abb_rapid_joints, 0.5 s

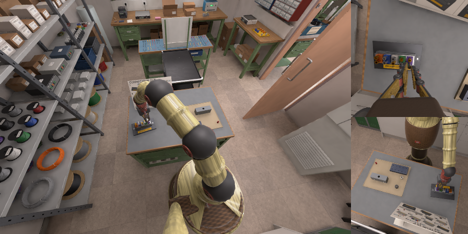R joints -27 41 27 72 0 40 12, 628 307 126, -1 0 -100, 25 -97 0, 10. Torso joints 411. Base. Camera 48 182 1028, 52 -12 -85, -22 -98 0
MoveAbsJ [-27.0,40.9,26.7,72.4,0.3,40.2,12.0], vmax, fine, tool0;
g_MoveTo 10.2;
Set_torso [410.7];
Set_base [0.0,0.0,0.0];

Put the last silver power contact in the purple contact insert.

MoveAbsJ [-27.0,41.7,26.9,72.0,0.3,39.5,12.0], vmax, fine, tool0;
g_MoveTo 0.2;
Set_base [0.2,0.0,0.0];
